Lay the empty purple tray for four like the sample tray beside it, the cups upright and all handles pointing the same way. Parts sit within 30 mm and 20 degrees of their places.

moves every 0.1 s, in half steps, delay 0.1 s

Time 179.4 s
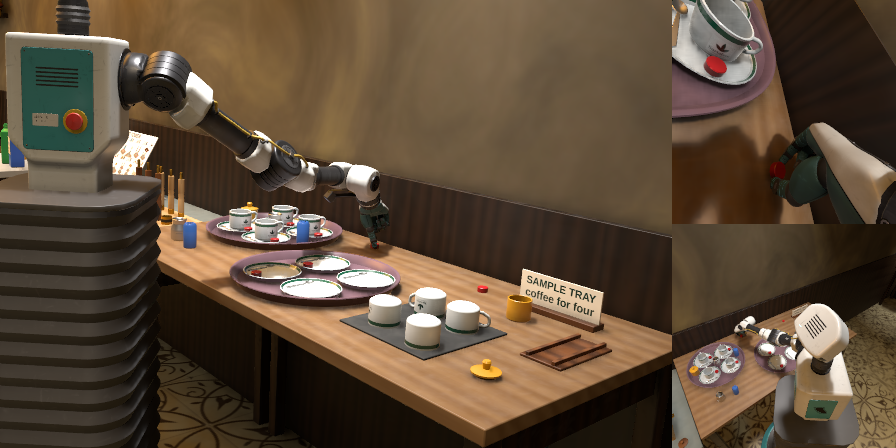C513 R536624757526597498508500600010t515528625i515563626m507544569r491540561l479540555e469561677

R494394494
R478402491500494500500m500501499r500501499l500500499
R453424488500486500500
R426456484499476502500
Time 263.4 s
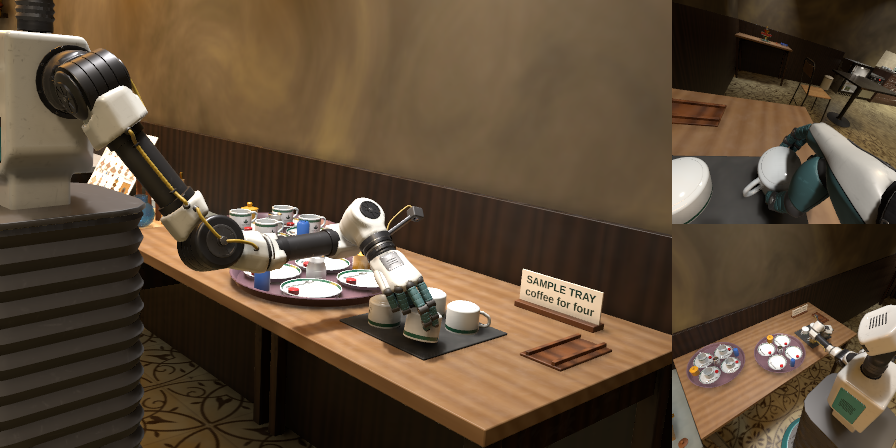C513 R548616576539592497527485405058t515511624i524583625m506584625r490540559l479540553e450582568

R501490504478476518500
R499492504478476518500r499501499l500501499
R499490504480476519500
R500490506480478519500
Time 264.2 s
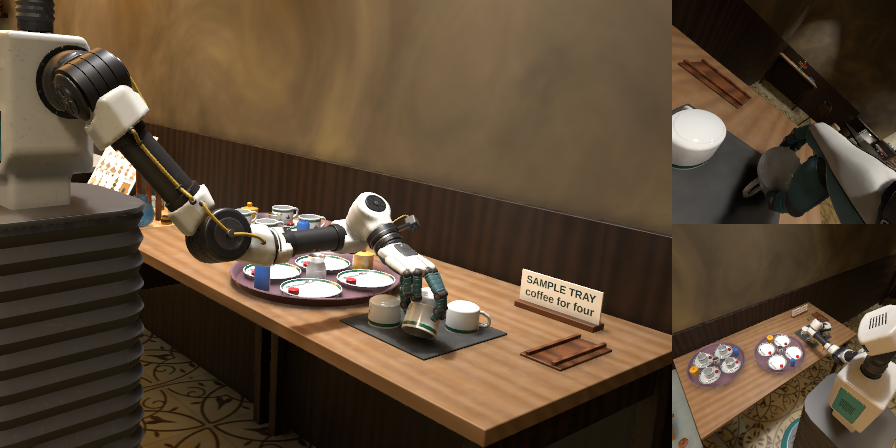C513 R549614577515596476564473428058t515511624i524583626m506584625r490543556l478542551e452579572

R498494506480476519500
R498496506477476520500
R498496506477476520500
R498496506480476519500
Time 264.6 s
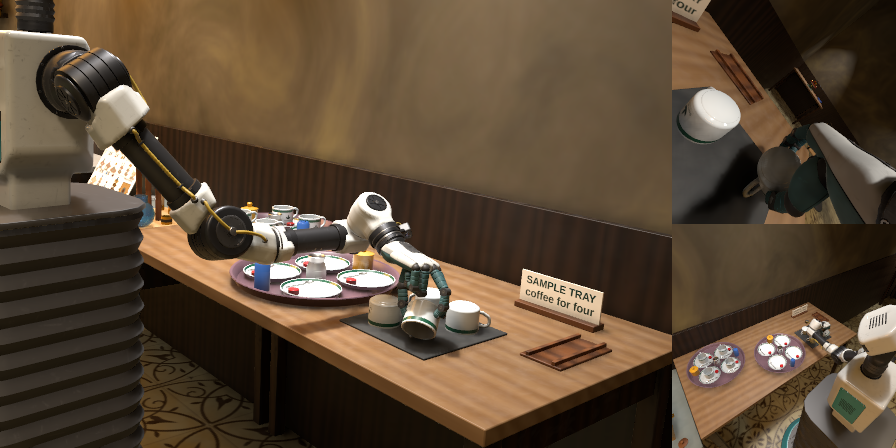C513 R549613578506593463579473445058t515511624i524583626m506584625r490543556l478542551e453578574

R499498504480476519500
R499500504480478519500
R498500506480476519500
R496502505479476521500
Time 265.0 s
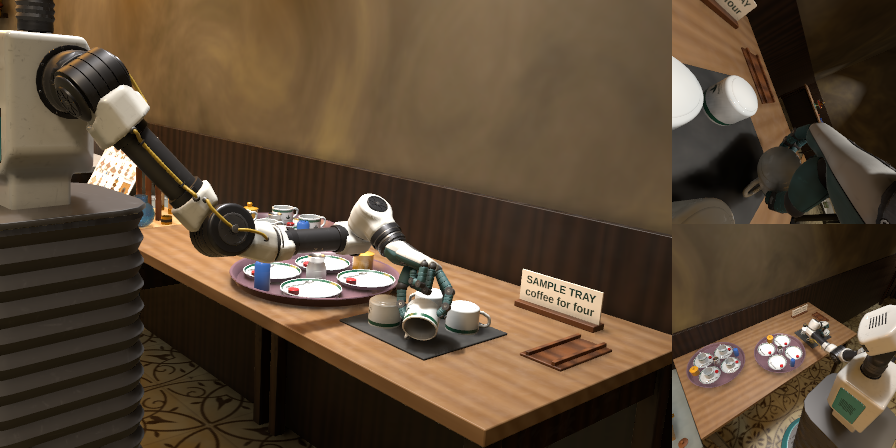C513 R549614578500586450591479464058t515511624i524583626m506584625r490543556l478542551e454578576

R496502505479476521500
R498502506480476519500t500522497m501488498
R496502505478476518500
R497502503478476518500
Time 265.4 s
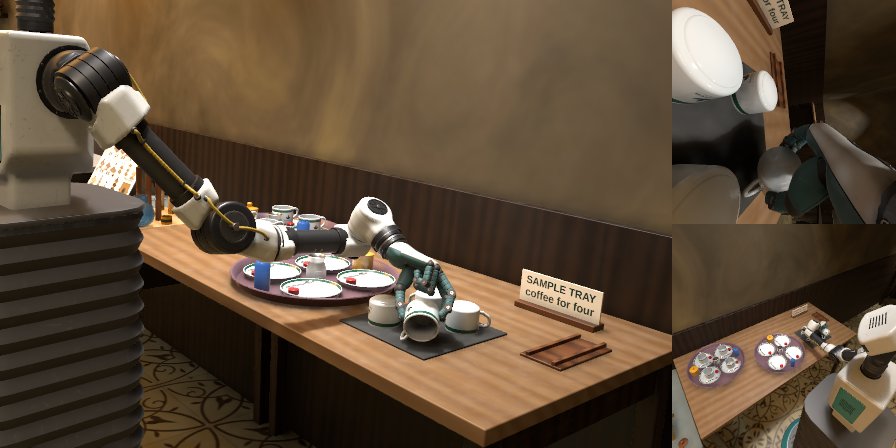C513 R549615579498577437598489483058t515511624i524583626m506584625r490543556l478542551e454577578

R497502503480478519500
R497504503482478519500
R497506503482478518500
R497508503483480516500
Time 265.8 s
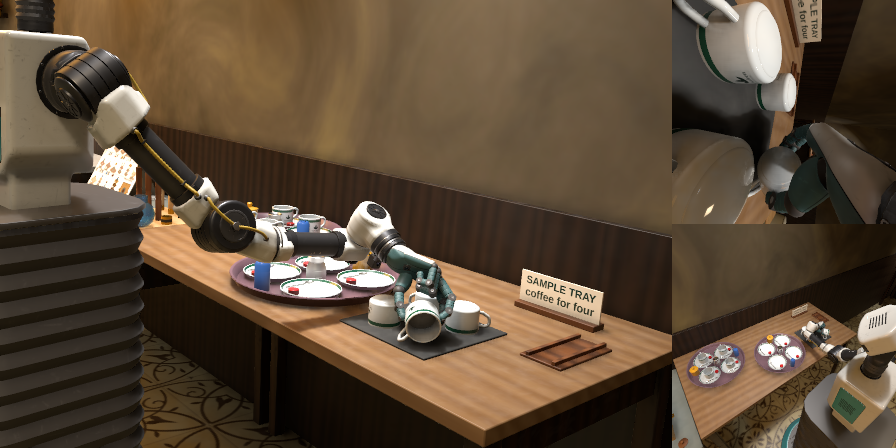C513 R549616579499567425600502501058t515511624i524583626m507584625r490543556l478542551e453577579

R495510503483482516500
R495510503485484514500
R496508501486484512500
R498504501491490508500
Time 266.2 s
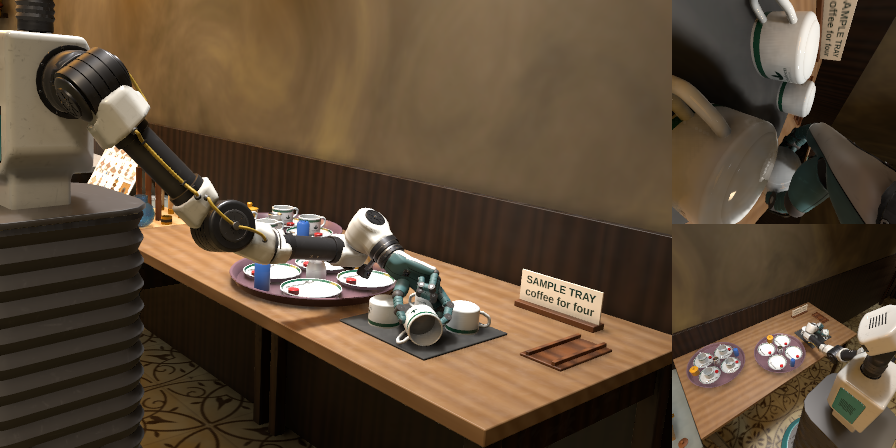C513 R548618579503557418598515513058t515511624i524583626m507584625r490543556l478542551e453577581

R498498499497496503500
hold
hold
hold
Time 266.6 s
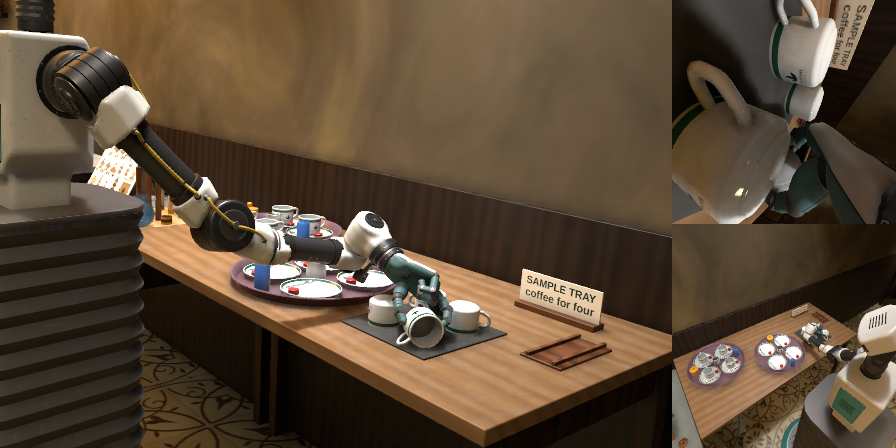C513 R549619579505554416597519518058t515511624i524583626m507584625r490543556l478542551e453577581

hold
Rt500511499i499495500m500494499
Rt501500500i500499500m500499500
Rt500498500i500502500m500502500
Rt500496500i500504500m500504500
Rt499490500i500510500m500510500r500499502l500499501
Rr500497503l500499504
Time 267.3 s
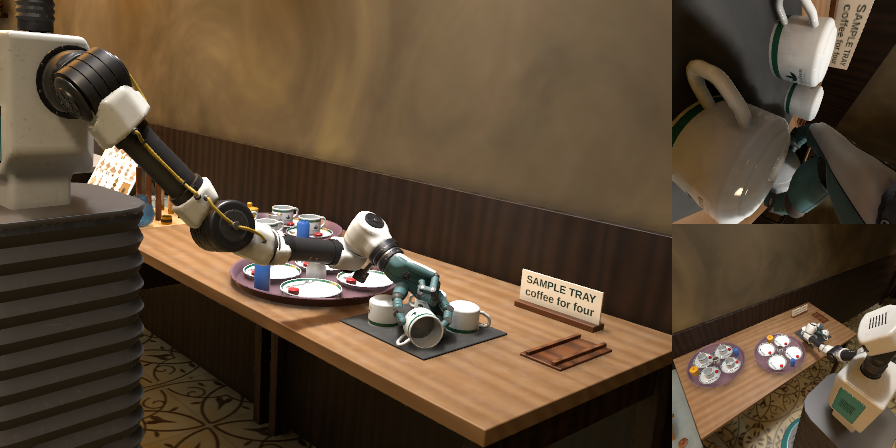C513 R549619579505554416597519517065t515507624i524587626m507587625r490543556l478542551e453577581

Rt500494500i500505500m499504500r500498506l500499503
Rt500499500r500499504l501499505
R496494499508502502500
R499490496522504504500r500500502l501499504
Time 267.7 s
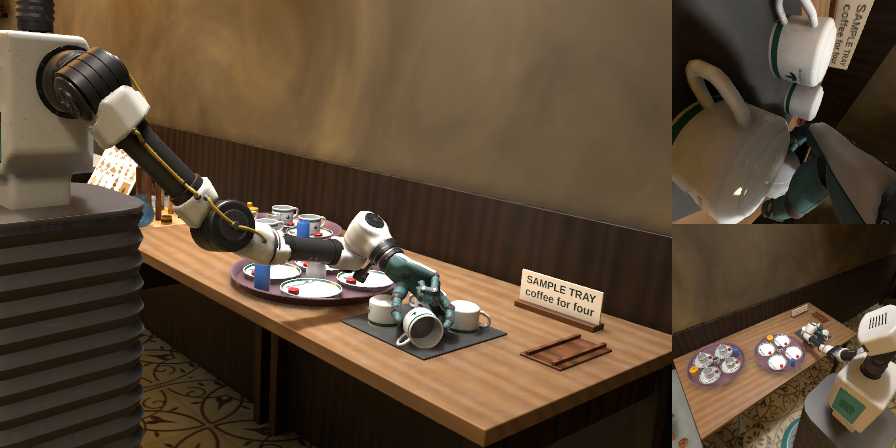C513 R549619579505554416597519517079t515500624i524594626m506594625r490540561l478540555e453577581

R500488494532506505500r500500502
R500486494536508505500r500500502
R500486494536508507500r500500502l500500501
R500486494536508507500r500500502
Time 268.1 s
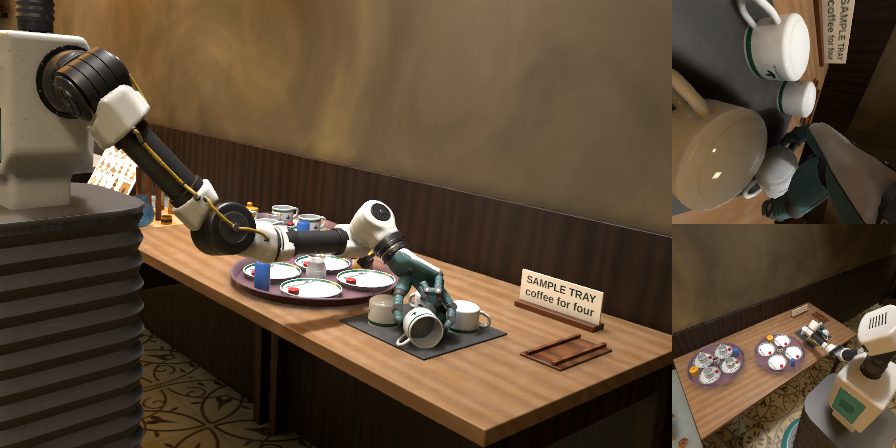C513 R549618579499569428597519517079t515500624i524594626m506593625r490540564l479539559e454577576

R500488494536508507500r500500502
R500488492538508507500
R500488492538508507500
R500488492536506505500
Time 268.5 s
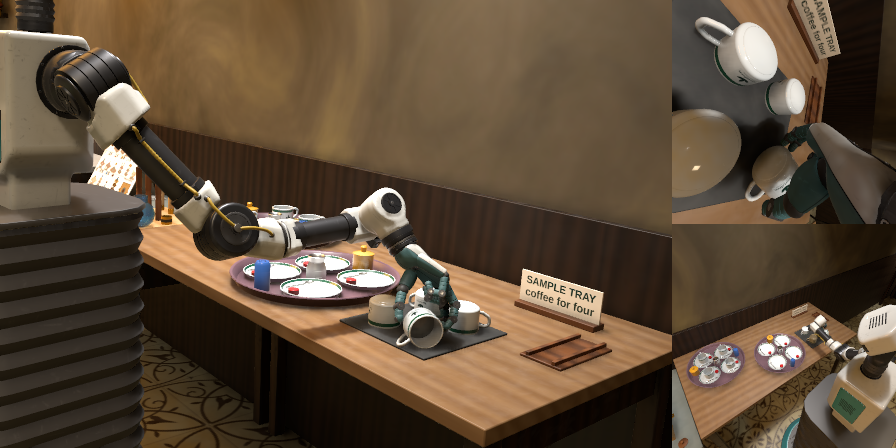C513 R549617578492585449597519517079t515500624i524594626m506593625r490540566l479539560e457576567

R498490491536506505500
R498492491536508507500
R500494492536508507500
R500494492536508507500
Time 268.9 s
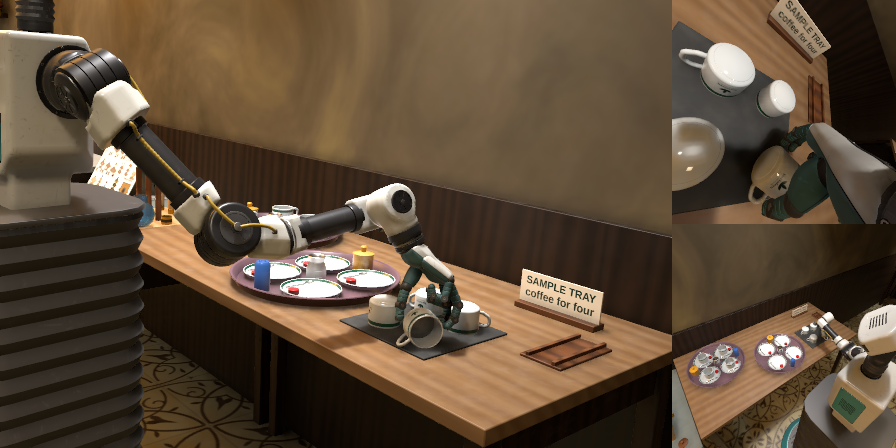C513 R549616577485596477597519517079t515500624i524594626m506593625r490540566l479539560e459574553

R498496491536506507500
R498496491536506505500
R498498491538508505500
R497498491538508507500
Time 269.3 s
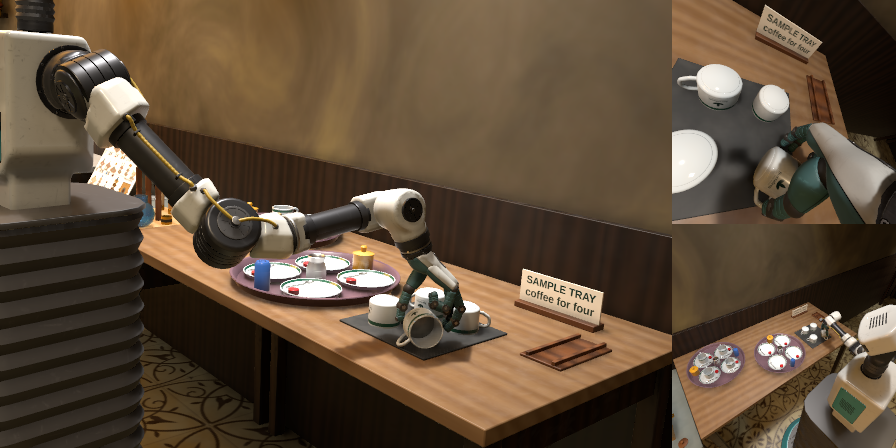C513 R550616577481598499597519517079t515500624i524594626m506593625r490540566l479539560e460571543

R497500491536508507500
R498502491536506507500
R498502491536506507500
R497502491538508507500
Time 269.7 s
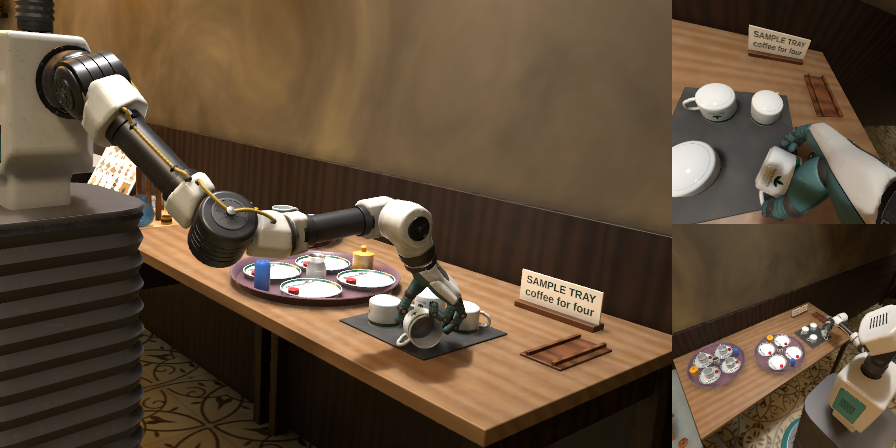C513 R549617576477594526597519517079t515500624i524594626m506593625r490540566l479539560e460566533

R497504491538508507500
R497504491536508505500
R497504491536508505500
R496506493536508507500
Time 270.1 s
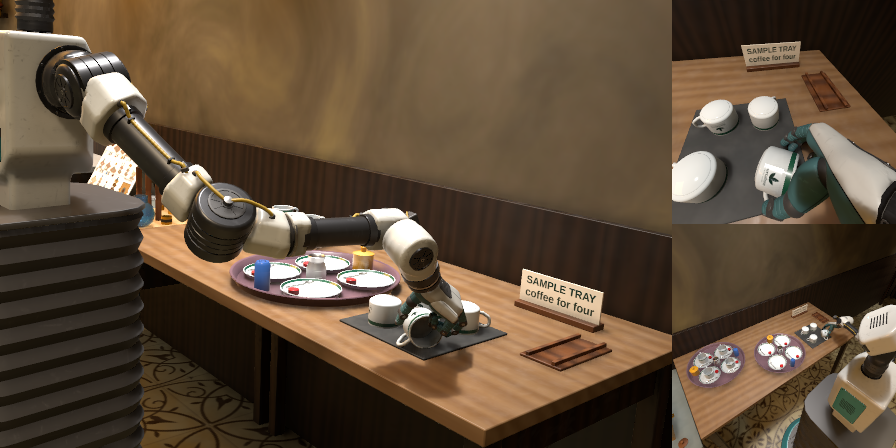C513 R549618575475580554597519517079t515500624i524594626m506593625r490540566l479539560e460562525

R497502495527506506500
R498498499514502502500
hold
hold
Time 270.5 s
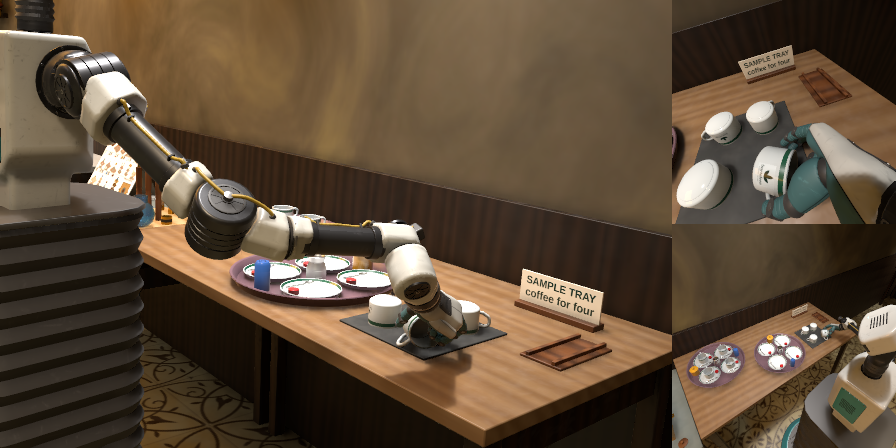C513 R550619574474570567597519517079t515500624i524594626m506593625r490540566l479539560e460561525

Rt500511500i499490500m500488500
R496496501
Rt500511500i500490500m500488500
Rt500499500i500502500m500499500
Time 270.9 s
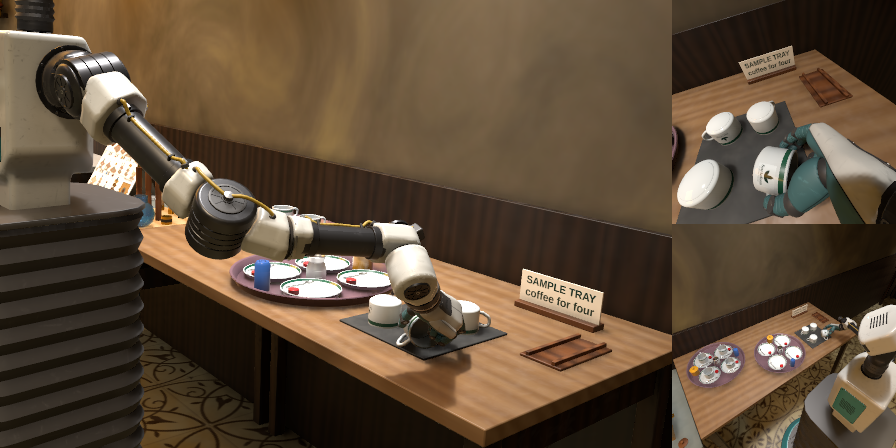C513 R550619574474570567597519517061t515508625i523585626m506584626r490540566l479539560e460561525

Rt501506500i500500499m500497499r500500499l500500499
Rt501515499i499496499m500494498r500500497l500500497
Rt501520498i499492500m500491498l501500497
Rm500490498r500500497
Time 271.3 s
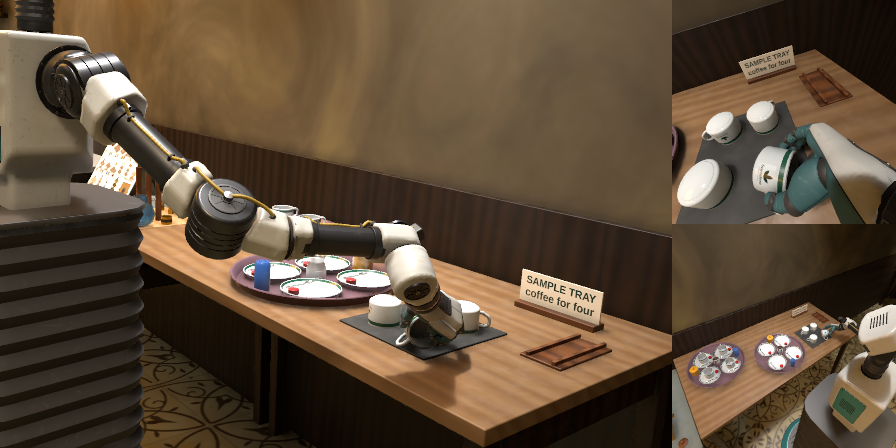C513 R549619574474570567597519517059t515510625i523584625m506584625r490540564l478539558e460561525

Rt501521498i500489500m500487498r500500497l501501498
Ri500489499l501501498
Rt500520497r500500497l500500498
Rt500521497i499491499l500500498
Rr500501497l500500498
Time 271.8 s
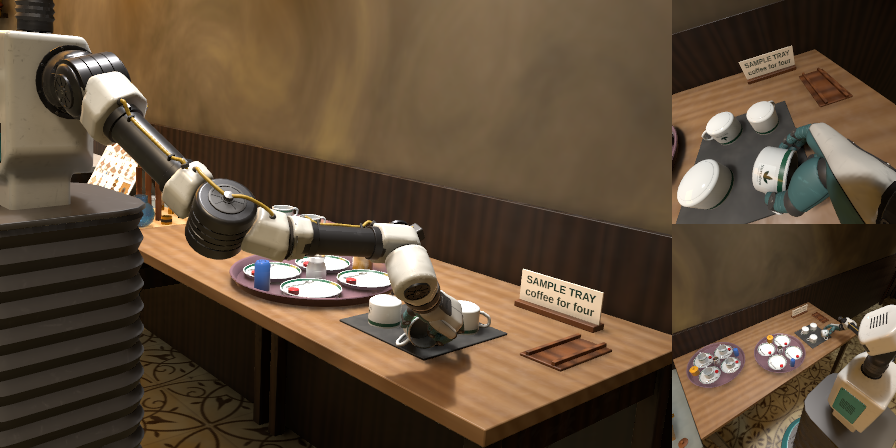C513 R550619574474570567597519517058t515510624i524583625m507583625r490540559l479540554e460561525

hold
R496494501t501522497r500501498l500501498
R496480501
R497464503497498497500
R498450501489492488500r499501499l500501499
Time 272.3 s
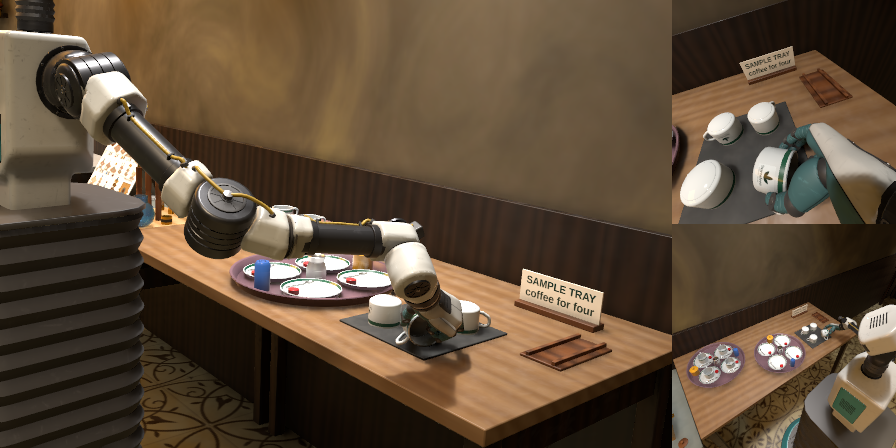C513 R549616574474570566597519518058t514510624i523583625m507583625r490541557l479541552e460559522

R497444503483484480500
R497438503480482477500
R494438505480480477500
R494440505478480477500
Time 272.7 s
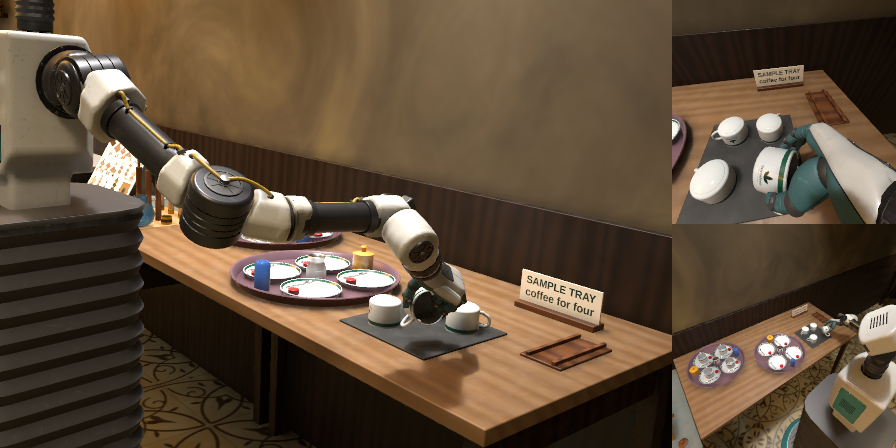C513 R549605574479582553596507528058t514510624i523583625m507583625r490542556l478542551e460553516

R494442505478480477500
R492448506478480477500
R487454509477480478500
R482462511477480480500
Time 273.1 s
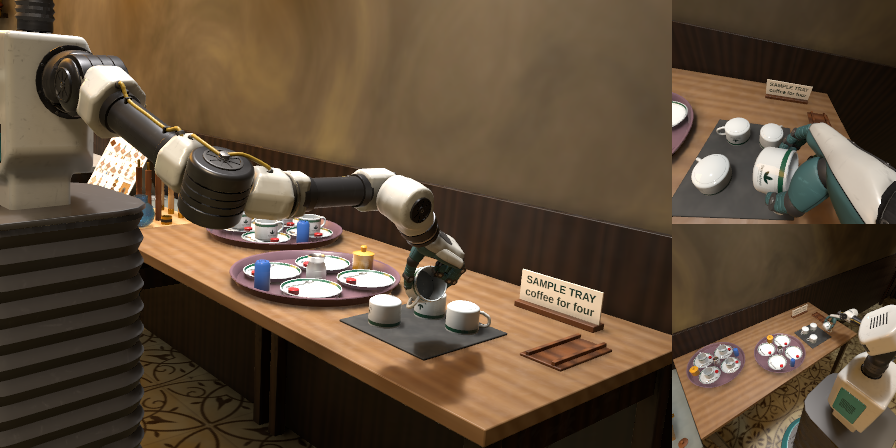C513 R549596574486592537592498540058t514510624i523583625m507583625r490542556l478542551e460546512

R474472515476480482500
R467482519476478482500
R463490520474478484500t502521497r500501499
R461494519474478484500
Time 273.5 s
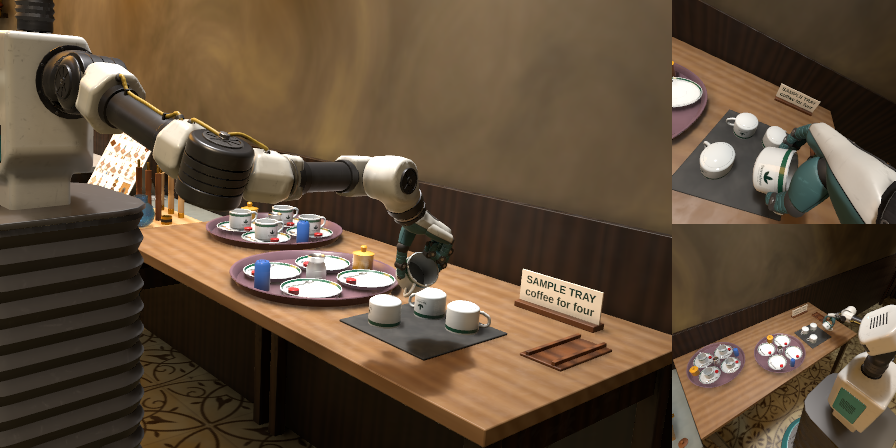C513 R543592577496599516583495556058t514510624i523583625m507583625r490542556l478542551e460539507

R460496521476480484500
R460496521476478482500
R458496521477478480500
R458498521477478478500
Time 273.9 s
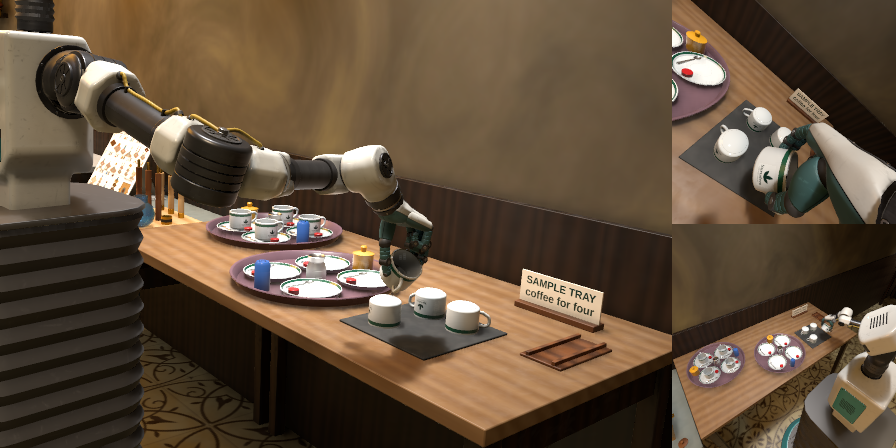C513 R535592581508600498572496569058t515510624i523583625m507583625r490543556l478542551e459536506

R458498521477478478500
R461498519479480479500
R458498521480480477500
R458500521480478477500
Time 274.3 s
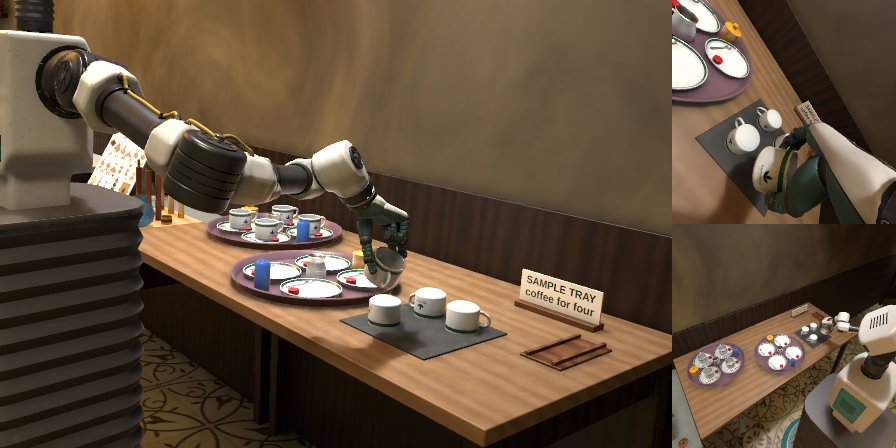C513 R528592584525596485560497580058t515510624i523583625m507583625r490543556l478542551e456542505

R461500519480478475500
R461498519483480474500
R461498519485480474500
R459500519485478474500
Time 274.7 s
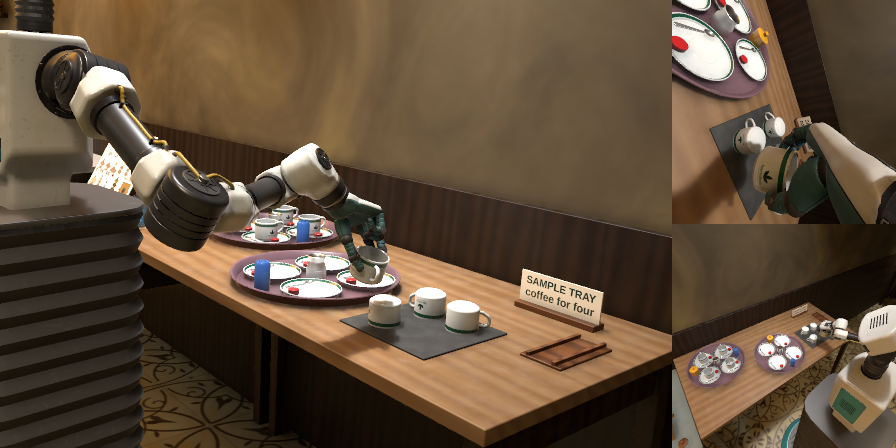C513 R521592587543588479548497587058t515510624i523583625m507583625r490543556l478542551e451553507

R459502519485478473500
R459502519486478471500
R461500517487480473500
R476498511490488484500
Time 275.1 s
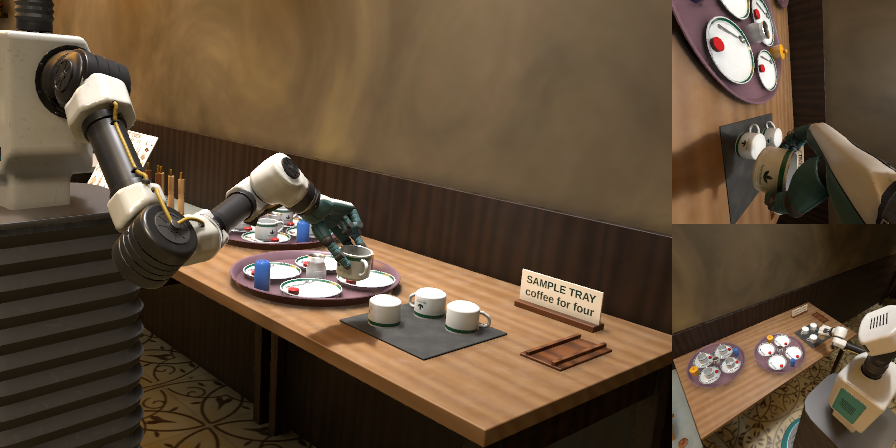C513 R514592591563575479533499594058t515510624i523583625m507583625r490543556l478542551e439569510

R490498505495496494500
R499498504
hold
hold
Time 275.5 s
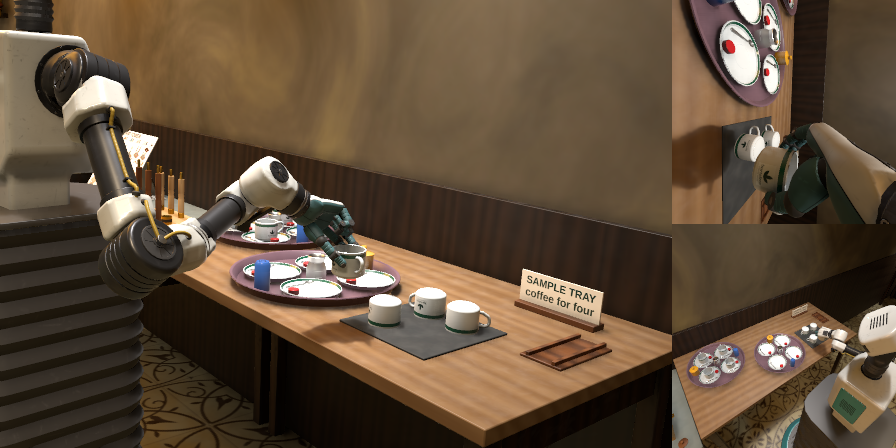C513 R512592591567571479530500595058t516510624i523583625m507583625r490543556l478542551e433575513

hold
hold
R498498506t499521497i500491499m499488498
R500498506
hold
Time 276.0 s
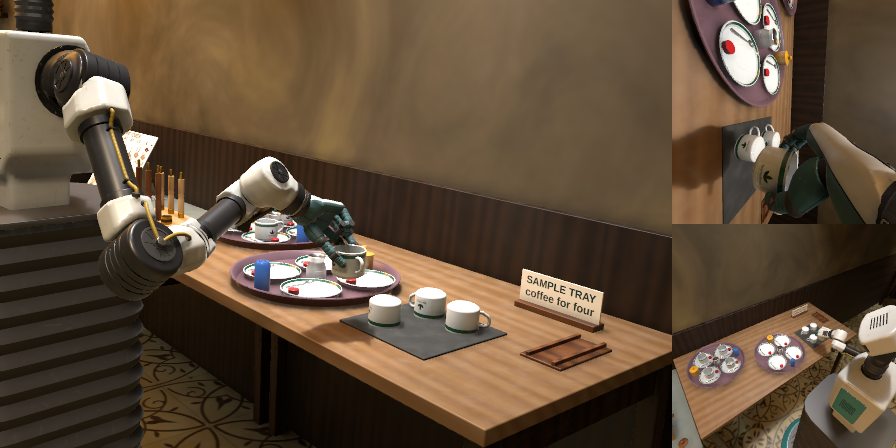C513 R512592592567571479530500595058t515510624i524583625m506583625r490543556l478542551e433575514

hold
hold
B501503505
B502510518
B504519535
